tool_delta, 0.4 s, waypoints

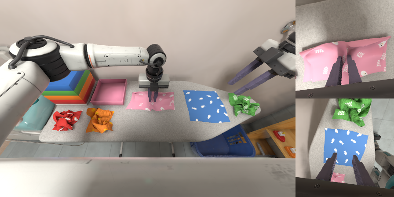R 374 315 282, -25 97 0, 0 0 -100, 45. L 27 452 313, 0 100 0, 100 0 -2, 15. Base. Head 0 55. Camera 1345, 0 82 58, 100 0 0

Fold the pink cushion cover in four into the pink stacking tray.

R500500500 L500500504500499500493 B500500500 E500500
